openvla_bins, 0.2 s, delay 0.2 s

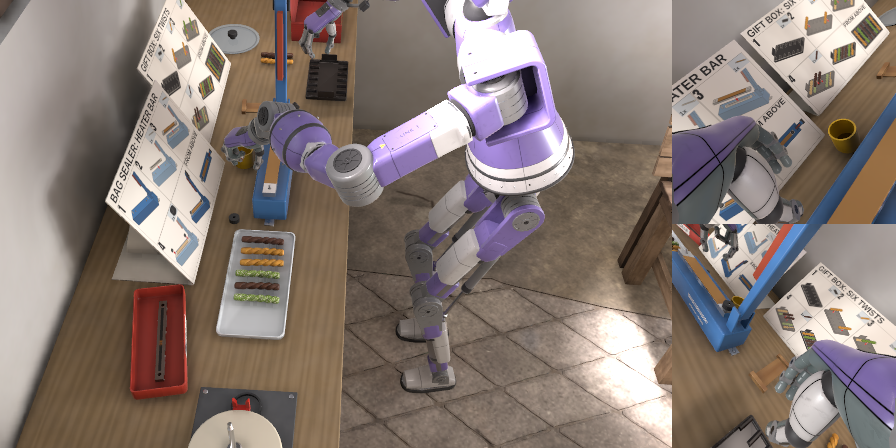R -48 -498 1965, -4 68 73, -92 26 -28, 34, tips 16 22 124, 24 71 125, 6 71 125, -10 40 66. L -221 -153 1685, -2 65 76, 91 33 -26, 40, tips 15 -19 124, 24 -74 125, 6 -75 125, -10 -40 66. Base. Camera 2032, 4 -68 -74

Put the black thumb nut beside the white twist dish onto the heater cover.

128 128 128 128 128 128 90 128 128 128 128 128 128 128 128 128 128 128 128 117 154 125 125 130 131 106 128 128 128 128 128 128 128 128 128 128 128 128 128 128 128
